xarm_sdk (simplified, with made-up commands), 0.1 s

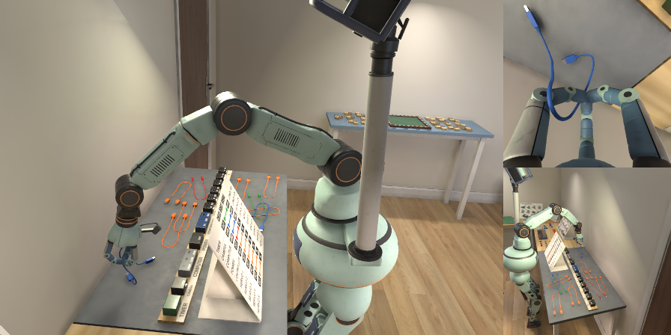R 617 198 107, 17 0 -98, 0 100 0, 0, tips 0 -7 133, 5 3 133, -6 2 134. Base. Camera 180 1069 843, 7 -91 -41, -100 -9 4
arm.set_servo_cartesian([617.2, 198.4, 107.4, -179.8, 10.0, 179.9])
arm.set_gripper_position(0)
arm.move_thumb(0.0, -7.4, 132.7)
arm.move_index(5.4, 2.8, 133.4)
arm.move_middle(-6.0, 2.5, 133.8)
base.move(0.0, 0.0, 0.0)

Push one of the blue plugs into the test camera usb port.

arm.set_servo_cartesian([617.7, 222.0, 80.7, -179.7, 10.9, 180.3])
arm.set_gripper_position(3)
arm.move_thumb(0.0, -2.0, 128.9)
arm.move_index(-4.0, -2.0, 126.7)
arm.move_middle(3.5, -2.1, 126.9)
base.move(-0.1, 0.0, 0.0)
